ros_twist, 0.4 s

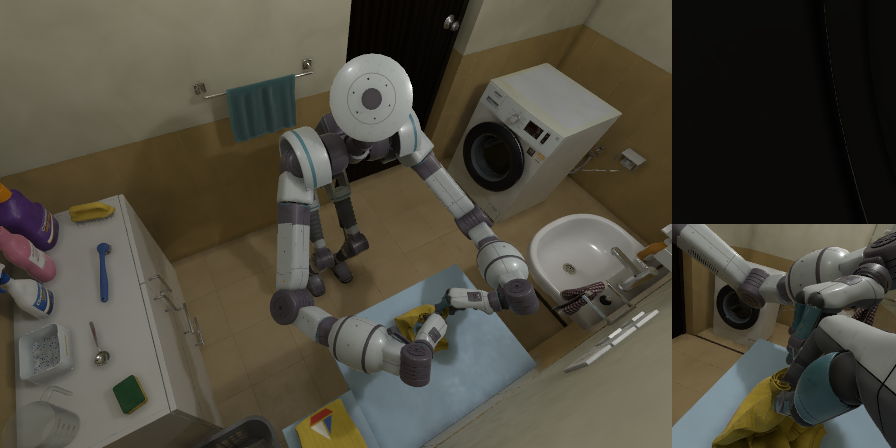R 700 -59 949, -36 20 -91, -6 97 24, 0, tips 22 55 152, 24 76 155, 9 56 78. L 697 36 949, -9 -29 -95, 56 77 -29, 0, tips 18 -46 154, 32 -61 155, 6 -64 155. Base. Camera 864 -553 2055, -48 32 -82, 48 88 6

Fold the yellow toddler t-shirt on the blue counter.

right_twist: {linear: {x: 0.074, y: -0.004, z: -0.068}, angular: {x: 0.00, y: 0.18, z: 0.01}}
right_gripper: {position: 0.000}
right_thumb: {thumb_x: 0.000, thumb_y: 0.000, thumb_z: 0.000}
right_index: {index_x: 0.000, index_y: 0.000, index_z: 0.000}
right_middle: {middle_x: 0.000, middle_y: 0.000, middle_z: 0.000}
left_twist: {linear: {x: 0.078, y: -0.005, z: -0.067}, angular: {x: 0.01, y: 0.13, z: 0.01}}
left_gripper: {position: 0.000}
left_thumb: {thumb_x: 0.000, thumb_y: 0.000, thumb_z: 0.000}
left_index: {index_x: 0.000, index_y: 0.000, index_z: 0.000}
left_middle: {middle_x: 0.000, middle_y: 0.000, middle_z: 0.000}
cmd_vel: {linear: {x: 0.000, y: 0.000}, angular: {z: 0.000}}
